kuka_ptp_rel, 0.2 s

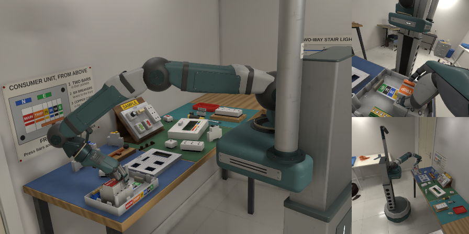R joints -43 72 52 100 -138, 446 309 73, 9 -47 -88, -98 -18 -1, 31, tips 15 15 124, 15 76 126, 7 45 62. Torso joints 689. Base. Camera -377 850 586, 67 -67 -31, -72 -69 -6

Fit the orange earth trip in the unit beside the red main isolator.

PTP_REL {A1 0.00, A2 -0.09, A3 0.13, A4 -0.06, A5 0.00}
GRIP(40.2)
SET_thumb({thumb_x -0.2, thumb_y -1.1, thumb_z 0.0})
SET_index({index_x -0.1, index_y 4.0, index_z 0.0})
SET_middle({middle_x 0.0, middle_y -0.5, middle_z 4.5})
